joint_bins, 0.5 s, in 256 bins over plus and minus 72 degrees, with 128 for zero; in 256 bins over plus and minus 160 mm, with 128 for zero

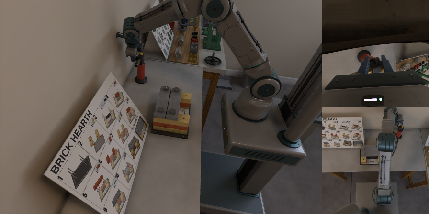R joints 0 38 -9 83 -29 53 10, 664 -169 155, 11 -50 -86, -2 -87 50, 35. Torso joints 514. Base. Camera 397 753 683, 8 -73 -68, -98 -17 6

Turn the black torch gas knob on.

129 130 127 129 128 124 128 81 128 128 128 128
